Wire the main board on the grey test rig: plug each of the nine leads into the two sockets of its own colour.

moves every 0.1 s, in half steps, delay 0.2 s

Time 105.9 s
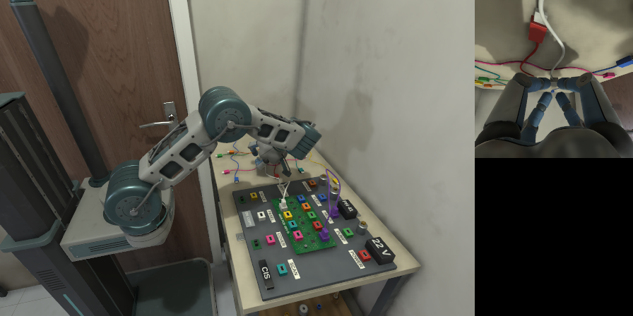C534 R520626442471572563416450519021t500479657i521500657m500518655r482500656e491549369

R509482475463550498500
R511486474464552494500
R507490473467552493500
R509496474471554492500
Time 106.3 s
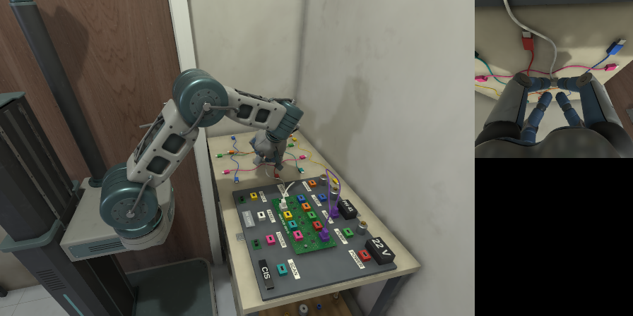C534 R522623436492587548429461559020t500479657i521500657m500518655r482500656e476537368

R511500474474556489500
R509500474478556483500
R507500473480556482500
R510500472485556479500
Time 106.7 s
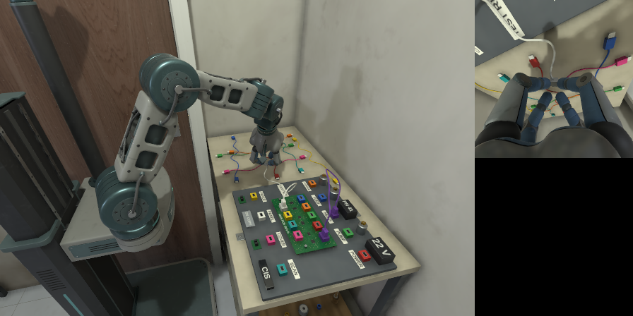C534 R525623430515594530456479587020t500479657i521500657m500518655r482500656e464531370

R510502472487556478500
R509504469490556475500e469502521
R508506471493556471500
R507512469496554470500
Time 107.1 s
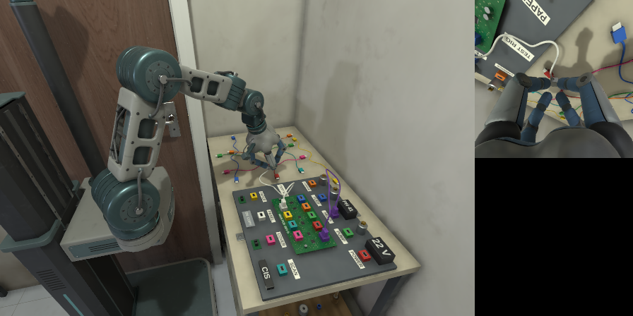C534 R527623424535593514488490599020t500479657i521500657m500518655r482500656e457529372

R506518471499552466500i498499499
R506522471501550465500
R506522472504544464500e506516554
R504524485503528476500e514512545
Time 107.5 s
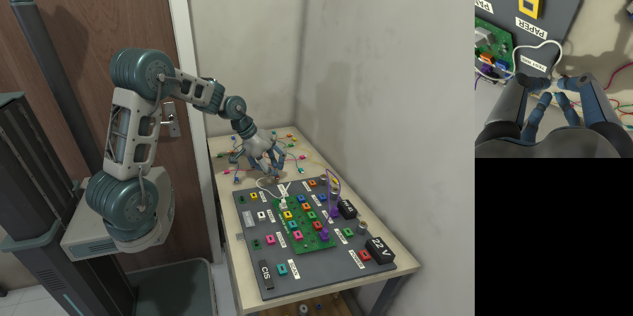C534 R530625416559580493529488595020t500479657i521500657m500518655r482500656e454532380

R504524495e515508529
R499520498
R498516499
R499510502
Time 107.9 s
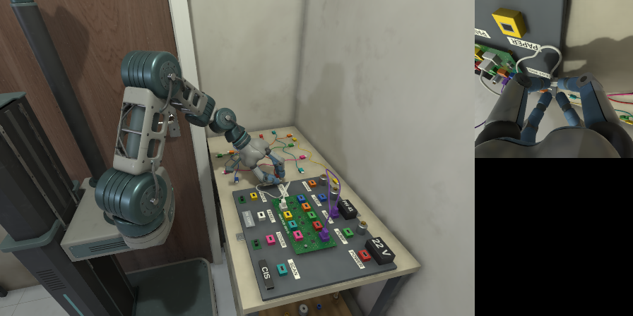C534 R530630414566574486539483591020t500479657i521500657m500518655r482500656e456533386

hold
hold
R499508504502498494500t500501499
R496512507501496488500t500501500i501500500
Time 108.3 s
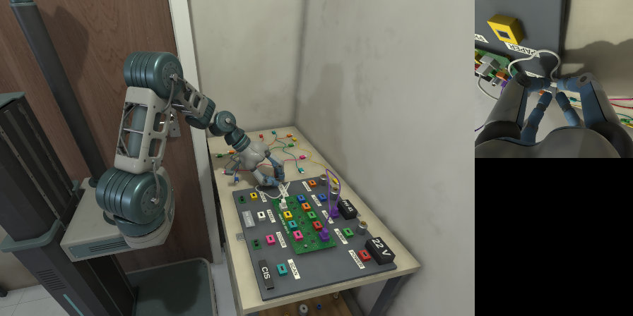C534 R530631414566574486539483591021t500478657i520500656m500518655r482500656e456534387

R494514507502492484500t500501500i500500501
R495516505503492482500i500500501e496508524
R496516499503494488500i499500500e504504522
R500518500i502500501m500503502r497500502
